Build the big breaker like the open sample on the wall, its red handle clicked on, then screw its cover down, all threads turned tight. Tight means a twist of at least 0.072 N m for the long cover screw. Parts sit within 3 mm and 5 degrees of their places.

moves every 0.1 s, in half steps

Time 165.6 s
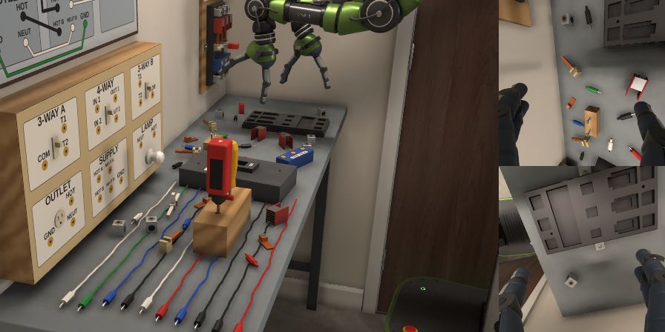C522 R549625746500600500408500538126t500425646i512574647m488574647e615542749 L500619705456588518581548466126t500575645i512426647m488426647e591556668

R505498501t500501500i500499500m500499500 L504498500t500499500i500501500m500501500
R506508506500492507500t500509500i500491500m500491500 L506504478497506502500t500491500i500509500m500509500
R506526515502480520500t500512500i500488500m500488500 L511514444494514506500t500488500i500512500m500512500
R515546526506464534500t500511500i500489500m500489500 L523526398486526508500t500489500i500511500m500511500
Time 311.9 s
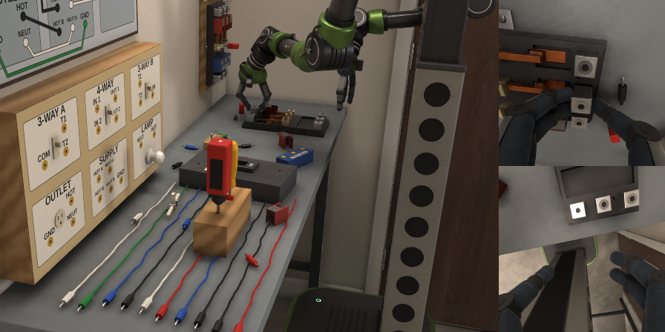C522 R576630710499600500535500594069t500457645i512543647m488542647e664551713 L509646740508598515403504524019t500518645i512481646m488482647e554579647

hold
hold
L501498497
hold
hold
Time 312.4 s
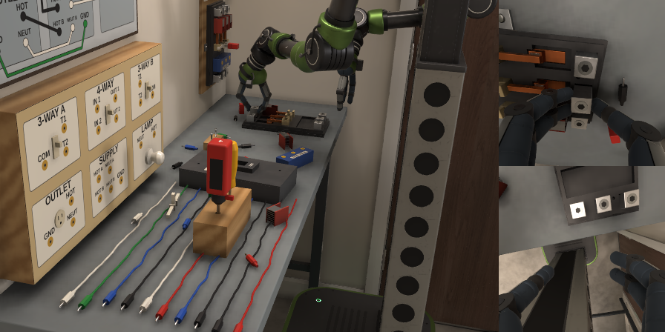C522 R576630710499600500535500594069t500457645i512543647m488542647e664551713 L509646739508598516403504524019t500518645i512481646m488482647e554579647

L500498500499502498500
L500500500497504499500
L500502500
L501506497
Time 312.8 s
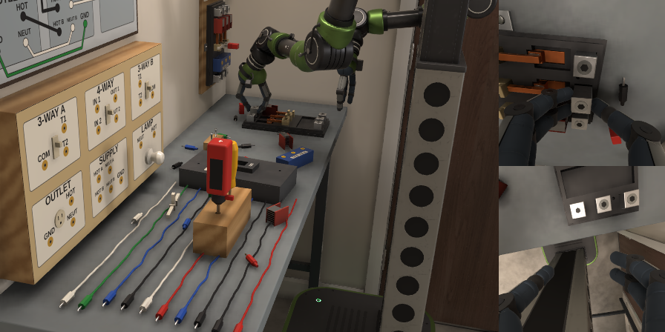C522 R576630710499600500535500594069t500457645i512543647m488542647e664551713 L509646740509599514404505526019t500518645i512481646m488482647e553579648

L501506497500502500500
L501508497
L501508497
L501508497
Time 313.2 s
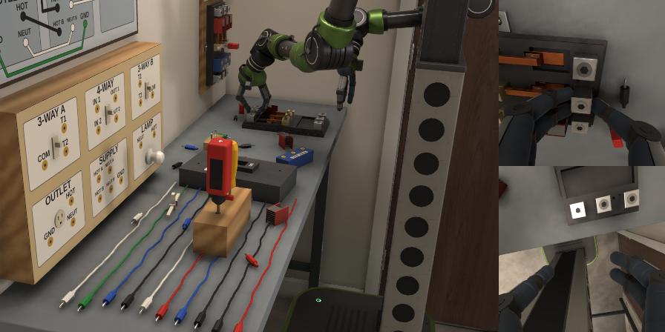C522 R576630710499600500535500594069t500457645i512543647m488542647e664551713 L509648739509599514404505527019t500518645i512481646m488482647e553579648

L501506497
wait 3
L500500500t500494498i500506498m500506498
Lt500498499i500502499m500502499
L500500500t500501500i500499500m500499500
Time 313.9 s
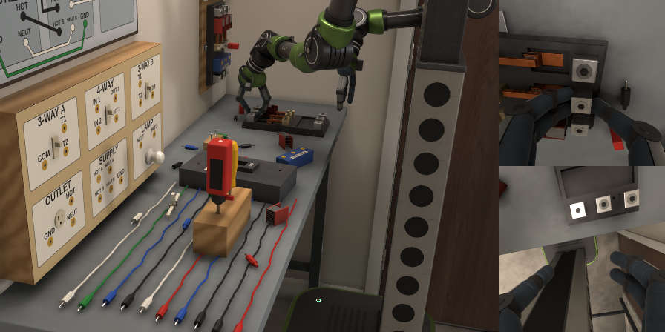C522 R576630710499600500535500594069t500457645i512543647m488542647e664551713 L509649740509599514404505527021t500519645i512481646m488481647e553579648

Lt500502500i500498500m500498500
Lt500503500i500496500m500497500
L501494497t500504500i500495500m500496500
L500472496500498500500t500512500i500488500m500488500
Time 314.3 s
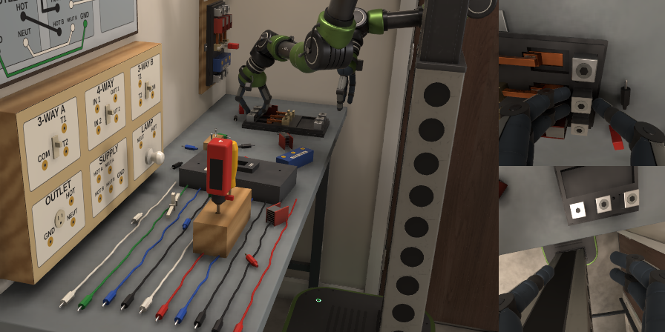C522 R576630710499600500535500594069t500457645i512543647m488542647e664551713 L509648740509599514404505527028t500523645i512477647m488478647e553579648

L500450488500490500500t500513500i500489500m500487500
L496442463501464502500i500491500
L495450433502434503500t500505500
L491466410505410504500
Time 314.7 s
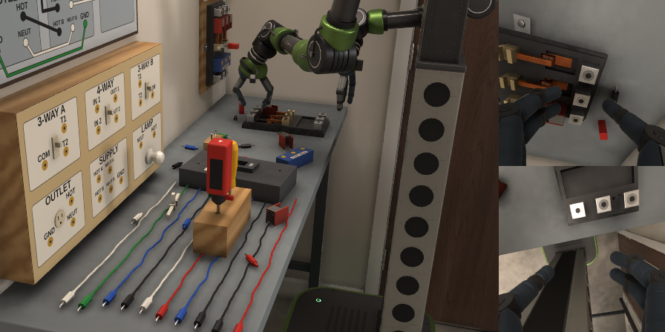C522 R576630710500600500535500594069t500457645i512543647m488542647e664551713 L508640733505598517400504505051t500534645i512467647m488466647e555580644

L489480399508398505500
L488492398511394503500
L487498396513394502500
L488502398516394500500
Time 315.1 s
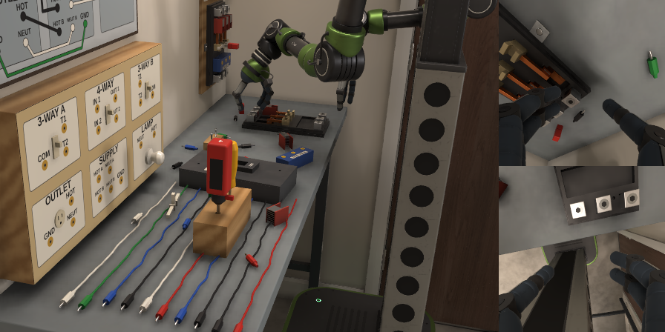C522 R576630710499600500535500594069t500457645i512543647m488542647e664551713 L506638717492597522415505448051t500535645i512466647m488466647e559583635

L488502398518396499500
L488504398521396497500
L487504396523398496500
L487504396526398494500
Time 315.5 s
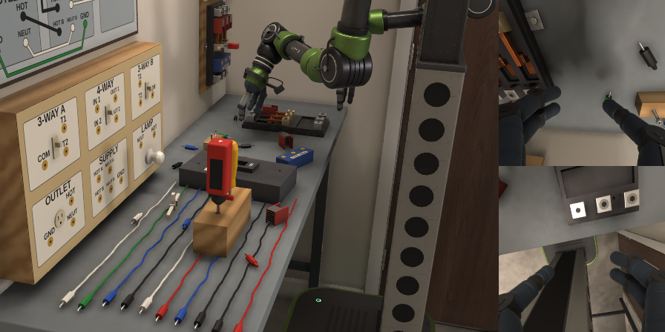C522 R576630710499600500535500594069t500457645i512543647m488542647e664551713 L504639700479594526458515411051t500535645i512466647m488466647e562584626

L488504398530400491500
L488504398532400490500
L488504398532400488500
L488502398534400487500
